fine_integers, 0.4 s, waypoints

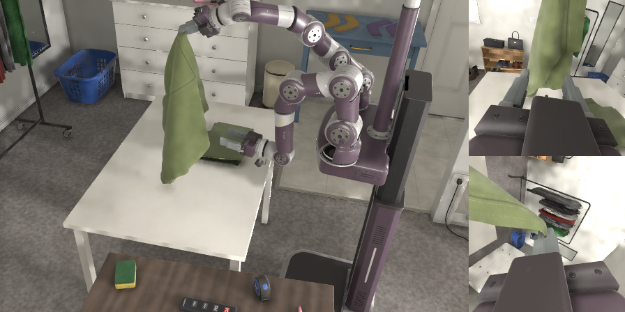R 653 109 664, 90 -2 -44, 40 45 80, 3. L 471 151 296, 99 -10 4, -10 -100 0, 60. Base. Camera 26 1530 1264, 23 -77 -59, -95 -31 3
65262,10928,66426,11150,17793,6710,310,47059,15125,29624,21282,-1031,22132,6044,0,0,0

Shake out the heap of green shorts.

65242,10990,66489,11161,17769,6735,22,47132,13570,30434,21738,-399,22167,5744,0,0,0
